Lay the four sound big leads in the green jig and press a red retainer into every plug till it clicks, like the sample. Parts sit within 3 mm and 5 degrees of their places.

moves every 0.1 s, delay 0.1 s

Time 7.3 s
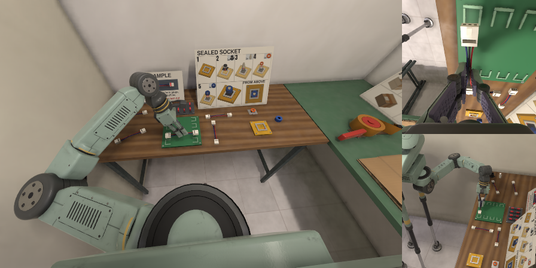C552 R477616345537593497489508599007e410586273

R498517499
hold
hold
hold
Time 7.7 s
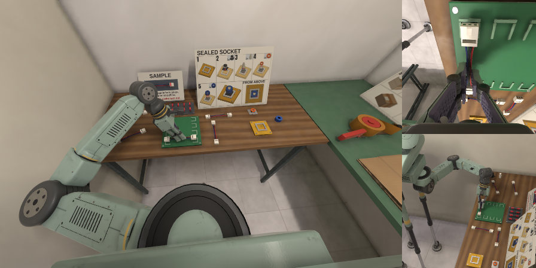C552 R475622344537593497491507599007e410591270

hold
R501503500
R503506499
R502507499
R500506499500499501500
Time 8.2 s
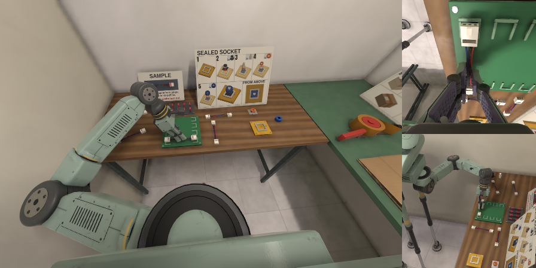C552 R476623344537593497491507599007e410591270

R499506500
R500506500500500501500
R501504500
R502502500
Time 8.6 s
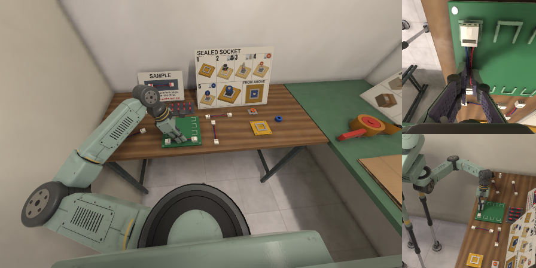C552 R476625344536593497490507599007e410592270

R502501500500500499500
R501502500500500498500
hold
R499500500
